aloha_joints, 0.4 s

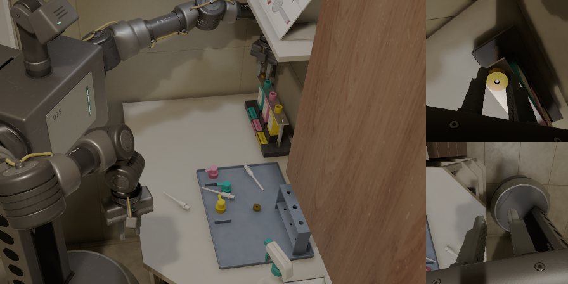R joints 127 32 -109 132 -70 24 53, 400 -203 276, 0 0 -100, -68 -73 0, 28. L joints 105 58 -129 35 -81 26 143, 467 730 165, 0 0 -100, 97 -22 0, 25. Torso joints 777. Base. Camera 827 -928 1327, -23 71 -67, 93 36 6
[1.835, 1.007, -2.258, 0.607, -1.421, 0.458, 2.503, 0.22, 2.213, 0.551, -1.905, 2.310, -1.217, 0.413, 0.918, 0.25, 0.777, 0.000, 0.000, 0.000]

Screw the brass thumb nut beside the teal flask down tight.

[1.913, 1.006, -2.437, 0.713, -1.322, 0.544, 1.657, 0.00, 2.212, 0.552, -1.906, 2.307, -1.217, 0.412, 0.914, 0.25, 0.777, 0.000, 0.000, 0.000]
